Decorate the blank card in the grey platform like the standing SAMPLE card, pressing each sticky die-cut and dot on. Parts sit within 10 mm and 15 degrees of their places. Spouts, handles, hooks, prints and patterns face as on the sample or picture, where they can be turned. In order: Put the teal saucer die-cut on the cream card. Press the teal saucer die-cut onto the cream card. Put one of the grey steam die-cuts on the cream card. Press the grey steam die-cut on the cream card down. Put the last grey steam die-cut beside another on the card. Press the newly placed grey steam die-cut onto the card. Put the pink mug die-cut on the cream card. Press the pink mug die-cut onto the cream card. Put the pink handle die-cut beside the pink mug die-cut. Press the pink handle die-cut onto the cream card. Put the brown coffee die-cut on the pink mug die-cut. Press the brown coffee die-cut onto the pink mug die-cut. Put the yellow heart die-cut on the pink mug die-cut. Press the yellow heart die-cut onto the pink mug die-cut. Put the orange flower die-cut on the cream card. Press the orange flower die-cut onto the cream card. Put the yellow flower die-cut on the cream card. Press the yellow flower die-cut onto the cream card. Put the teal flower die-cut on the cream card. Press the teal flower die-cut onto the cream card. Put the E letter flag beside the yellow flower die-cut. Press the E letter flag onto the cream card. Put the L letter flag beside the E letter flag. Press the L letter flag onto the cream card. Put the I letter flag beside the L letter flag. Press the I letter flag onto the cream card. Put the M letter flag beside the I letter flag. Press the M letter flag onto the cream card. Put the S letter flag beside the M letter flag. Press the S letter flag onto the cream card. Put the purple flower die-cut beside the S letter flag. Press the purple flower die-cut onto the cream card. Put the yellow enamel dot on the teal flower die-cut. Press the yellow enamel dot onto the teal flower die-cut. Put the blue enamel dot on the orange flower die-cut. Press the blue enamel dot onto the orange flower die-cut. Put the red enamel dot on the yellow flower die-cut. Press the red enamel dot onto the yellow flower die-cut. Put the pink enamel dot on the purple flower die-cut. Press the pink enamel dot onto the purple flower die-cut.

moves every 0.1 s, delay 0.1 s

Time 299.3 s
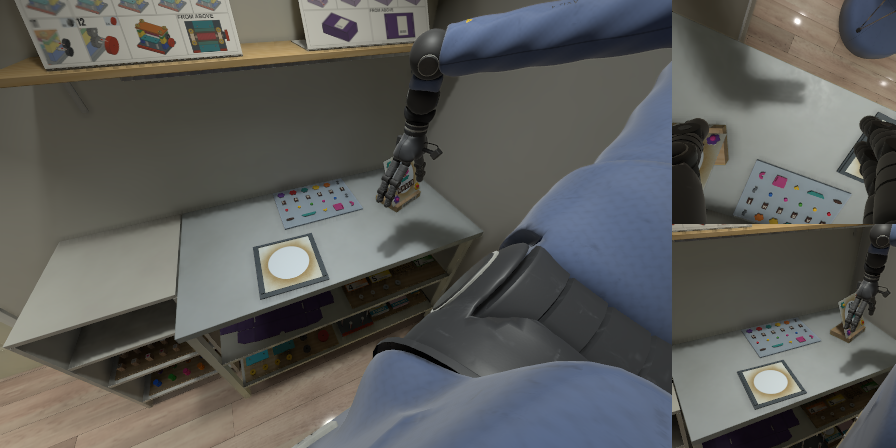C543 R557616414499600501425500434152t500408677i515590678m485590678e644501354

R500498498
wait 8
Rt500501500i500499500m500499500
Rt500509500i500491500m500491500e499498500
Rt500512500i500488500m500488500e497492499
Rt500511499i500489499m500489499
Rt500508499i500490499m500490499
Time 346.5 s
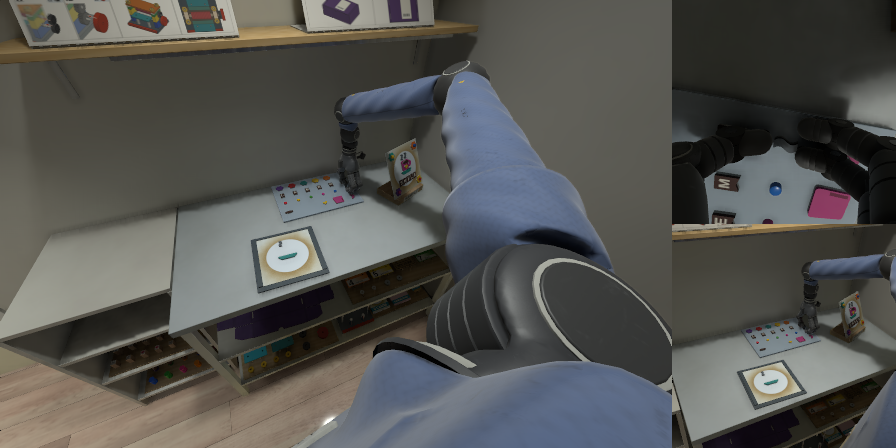C543 R518671492500600501549501413020t500478658i515521660m485521660e577544406

Ri500495500m500501500
Rt500503500i500495500
Rt500504500i500495500
Rt500504500i500495500
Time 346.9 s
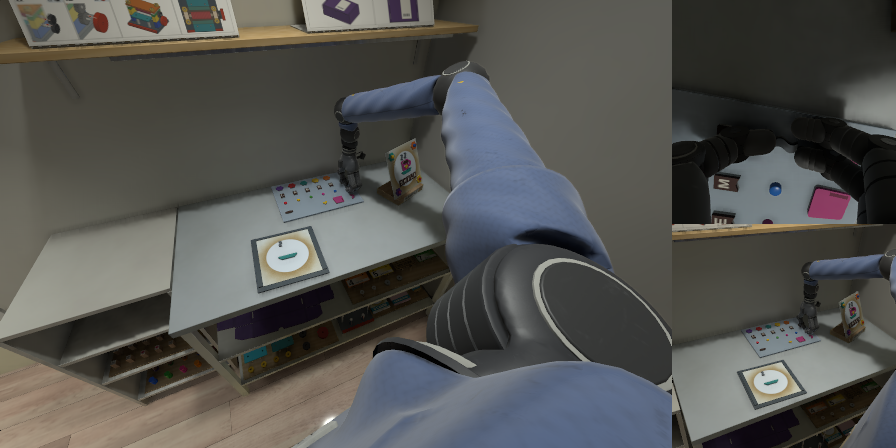C543 R518671491500600501549500413015t500481659i515515660m485521660e576544406

Rt500499500i500495500
Ri500495500
Rt500501499i500499499m500498499
Rt500504498i500500498m500497499
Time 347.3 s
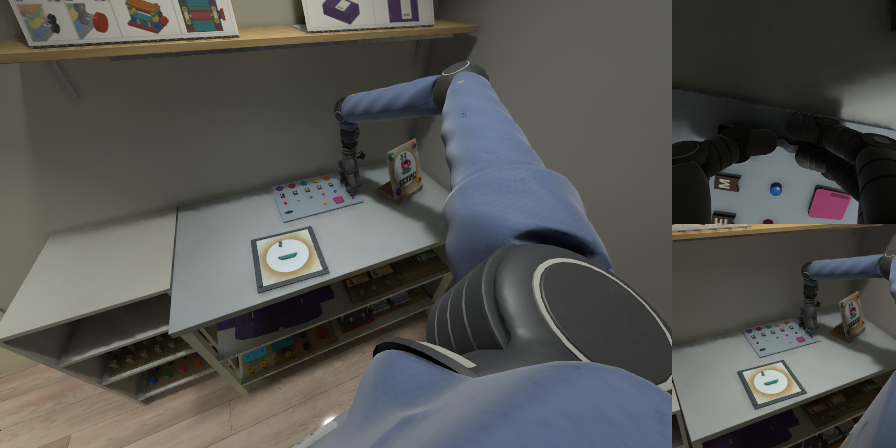C543 R518671491500600500549500413011t500482659i515509660m485522660e576544406

hold
Ri500500499m500497499
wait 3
R500498499
hold
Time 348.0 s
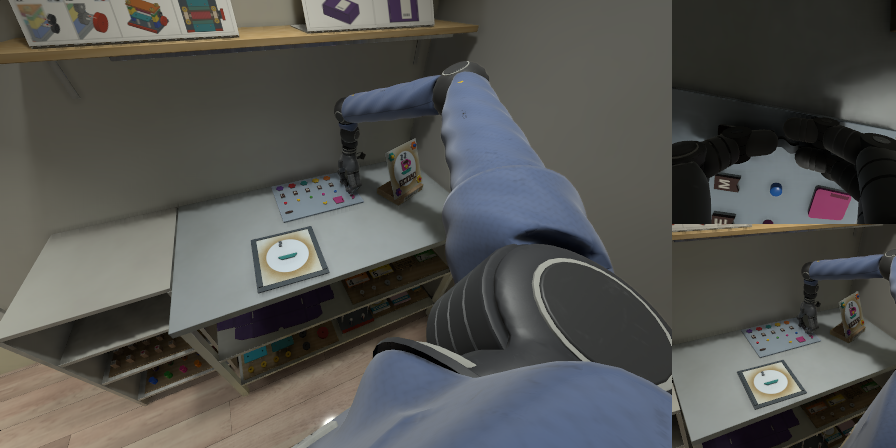C543 R518671491500600500549500413010t500483658i515509659m485522660e576544406

R500497498
R500496498
hold
R500496499
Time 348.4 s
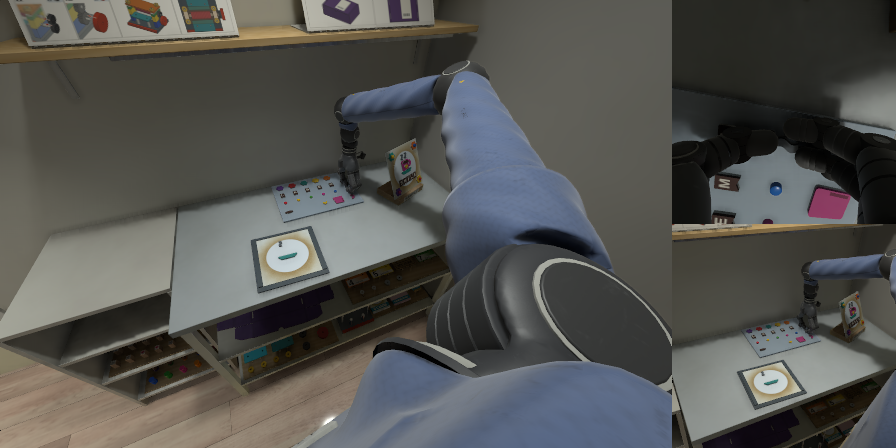C543 R518671491500600500549500413010t500483658i515509659m485522660e576544406

R500495499
R500495499
hold
hold
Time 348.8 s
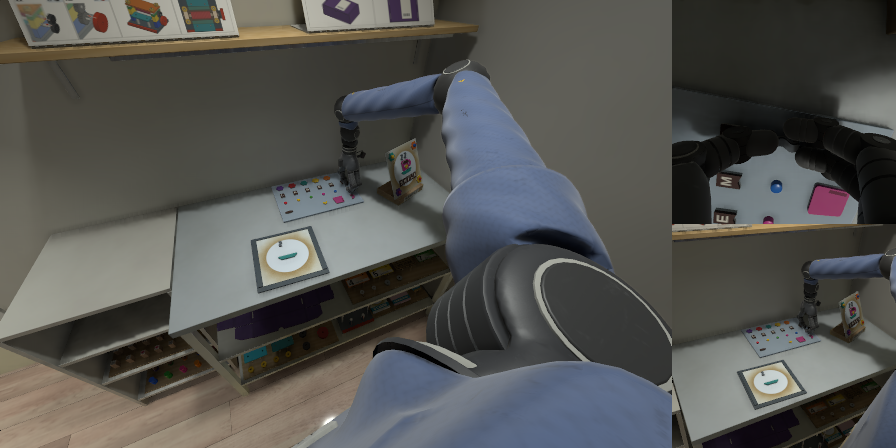C543 R518670491500600500549500413010t500483658i515509659m485522660e577544406

hold
R498489495
R495480491i500500501
R489476483t500502500m500497499
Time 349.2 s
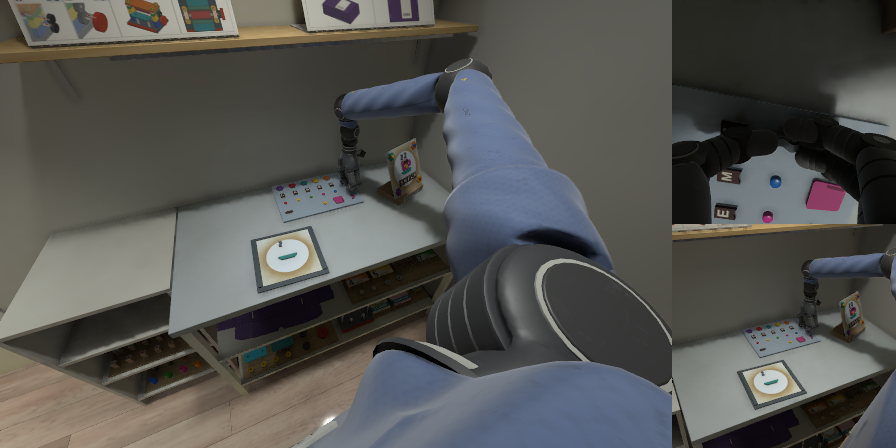C543 R517667490500600500549500413010t500483658i515509659m485522660e577543406

R483480473t500501500
R476486464
R472493458499501500500i500501500m500498499e502497499
R470497454e502498499
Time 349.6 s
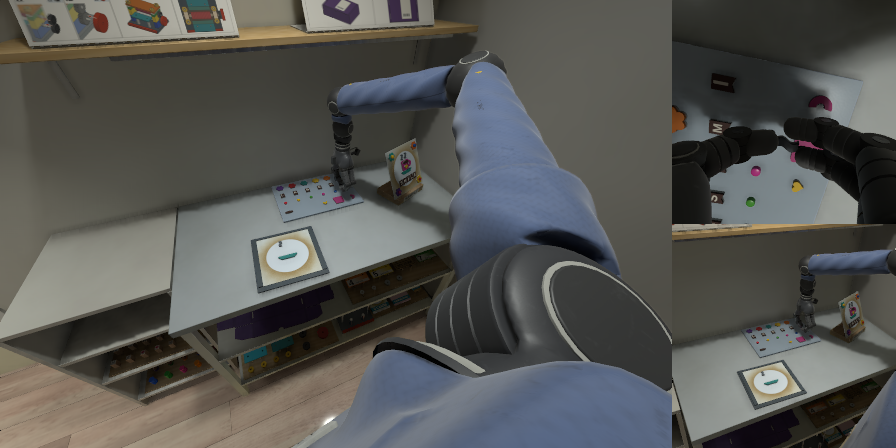C543 R509661478500600501549501413010t500483659i515509659m485522660e582539404

R470497454e500501500
R470498454499501500500e497501501
R469499454e493500502
R469499454
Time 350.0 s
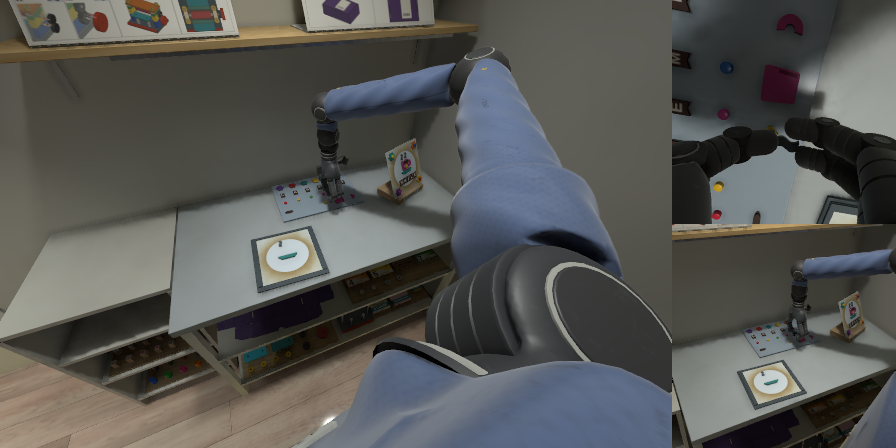C543 R496660459500600501548501412010t500483659i515510659m485522660e583538404

R470499455
R470498454499501500500
R469498454e485500504
R470498455500501500500e482498504
